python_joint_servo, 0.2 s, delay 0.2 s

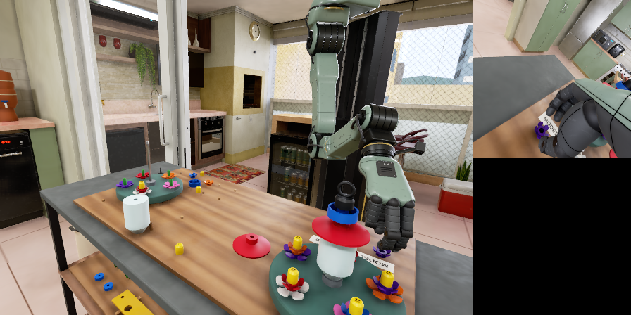R joints -71 10 109 -9 -84 13, 274 515 62, 0 0 -100, 56 83 0, 41, tips 20 27 149, 31 86 150, 8 86 150, -13 48 79. Torso joints 715. Base. Camera 725 826 345, -33 -91 -26, -94 33 3
arm.servo_j([-1.233, 0.182, 1.904, -0.155, -1.459, 0.222])
arm.gripper.move(0.041)
arm.move_thumb(0.020, 0.027, 0.149)
arm.move_index(0.031, 0.086, 0.150)
arm.move_middle(0.008, 0.086, 0.150)
arm.move_ring(-0.013, 0.048, 0.079)
torso.move(0.715)
base.move(0.000, 0.000, 0.000)

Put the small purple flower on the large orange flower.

arm.servo_j([-1.236, 0.182, 1.897, -0.154, -1.454, 0.223])
arm.move_thumb(0.020, 0.026, 0.149)
